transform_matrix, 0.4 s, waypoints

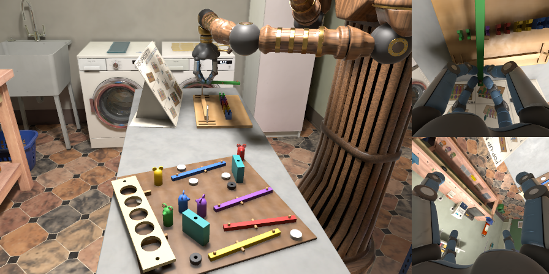R 773 -208 614, 57 3 -82, -1 100 3, 195, tips 0 -110 179, 109 0 179, 0 109 179, -109 0 179. L 510 -379 136, -1 0 -100, -46 89 1, 21, tips 0 21 177, 20 -1 176, 1 -19 176, -20 1 176. Base. Camera 898 1077 611, -23 -85 -46, -97 25 3
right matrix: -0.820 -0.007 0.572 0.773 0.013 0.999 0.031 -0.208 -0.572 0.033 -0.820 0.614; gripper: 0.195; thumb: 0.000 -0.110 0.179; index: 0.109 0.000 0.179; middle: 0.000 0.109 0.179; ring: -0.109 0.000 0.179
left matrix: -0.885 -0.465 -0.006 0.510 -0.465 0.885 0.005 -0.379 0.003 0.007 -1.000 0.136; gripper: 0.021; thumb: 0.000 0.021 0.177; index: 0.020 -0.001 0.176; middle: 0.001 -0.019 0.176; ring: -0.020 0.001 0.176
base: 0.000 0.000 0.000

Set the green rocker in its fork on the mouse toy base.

right matrix: -0.821 -0.008 0.572 0.774 0.011 0.999 0.030 -0.207 -0.571 0.031 -0.820 0.614
left matrix: -0.819 -0.574 -0.002 0.504 -0.574 0.819 -0.005 -0.413 0.004 -0.004 -1.000 0.110; gripper: 0.006; thumb: 0.001 0.013 0.173; index: 0.012 0.007 0.172; middle: -0.007 -0.013 0.173; ring: -0.011 -0.004 0.172
